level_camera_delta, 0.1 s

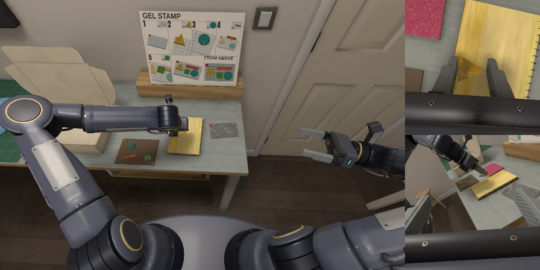R 316 470 313, -94 7 33, 34 32 88, 110. L -111 612 473, -3 87 50, 100 0 5, 37. Base. Camera 680, 0 81 58, 100 0 0

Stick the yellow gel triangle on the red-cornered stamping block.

R500500500500500500500 L519500505500480500498 B500500500
